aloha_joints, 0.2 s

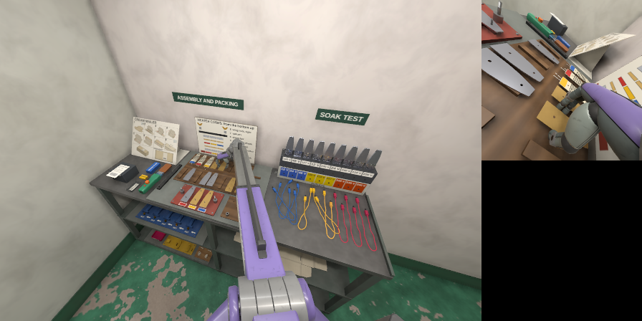R joints 36 83 329 37 -70 -75, 797 -396 834, 2 1 -100, 86 50 2, 40, tips 15 19 122, 24 74 123, 7 73 123, -9 31 74, -18 32 66. Torso joints 626. Base. Camera 20 113 1618, 59 -52 -62, -66 -75 0
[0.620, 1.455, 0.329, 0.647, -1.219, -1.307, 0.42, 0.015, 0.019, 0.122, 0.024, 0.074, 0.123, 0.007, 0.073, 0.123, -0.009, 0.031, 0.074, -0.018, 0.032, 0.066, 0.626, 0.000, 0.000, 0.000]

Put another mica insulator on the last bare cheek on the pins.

[0.621, 1.455, 0.328, 0.651, -1.218, -1.309, 0.26, 0.015, 0.023, 0.122, 0.024, 0.073, 0.123, 0.007, 0.072, 0.123, -0.009, 0.030, 0.073, -0.018, 0.032, 0.068, 0.626, 0.000, 0.000, 0.000]
